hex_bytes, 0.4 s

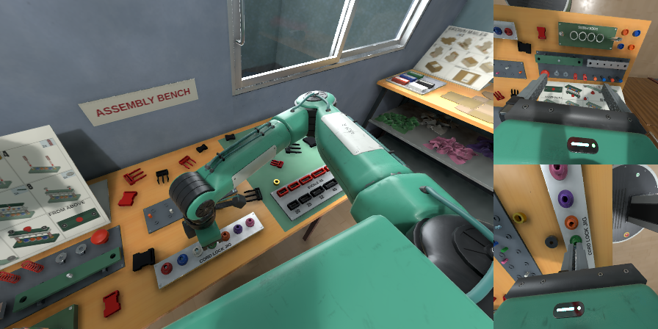R -100 515 200, 1 100 -1, 47 -1 -88, 4. L -502 285 55, 1 100 -1, -91 0 -42, 110. Base. Camera 570, 0 74 68, 100 0 0

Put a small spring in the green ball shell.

803809886800800800F2C800800800800800800000800800800
